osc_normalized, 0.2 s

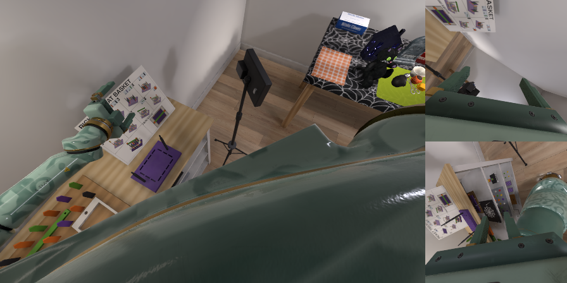R 147 -299 938, 54 37 -76, -69 -32 -65, 34. L 534 83 1258, 80 -50 -32, 40 7 91, 110. Base. Head -25 65. Camera 65 -26 1751, 38 -18 -91, -43 -90 0

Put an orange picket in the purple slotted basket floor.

[0.000, 0.000, 0.000, 0.000, 0.000, 0.000, 0.39, -0.064, 0.053, 0.128, 0.294, -0.330, -0.429, -1.00, 0.000, 0.000, 0.000, 0.000, 0.000]
